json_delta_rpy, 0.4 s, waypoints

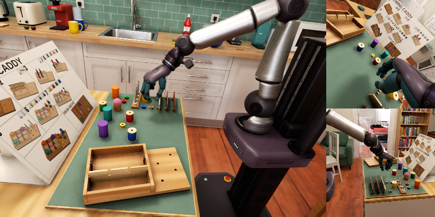R 489 -48 941, 1 2 -100, 97 26 1, 15, tips 15 32 125, 24 62 125, 7 62 126, -10 40 66, -22 39 60. Base. Camera 551 626 1310, -13 -84 -52, -99 10 10

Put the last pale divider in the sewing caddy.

{"arm": {"position": {"x": -42.2, "y": -97.1, "z": -16.1}, "rotation": {"roll": -1.0, "pitch": 0.8, "yaw": -21.6}, "thumb": {"thumb_x": 0.0, "thumb_y": -0.3, "thumb_z": 0.1}, "index": {"index_x": -0.2, "index_y": 0.2, "index_z": 0.0}, "middle": {"middle_x": 0.0, "middle_y": -0.1, "middle_z": 0.0}, "ring": {"ring_x": 0.0, "ring_y": 0.0, "ring_z": -0.4}, "little": {"little_x": 0.2, "little_y": 0.0, "little_z": 0.0}}, "base": {"forward": -0.2, "left": -0.2, "turn_left": 0.0}}
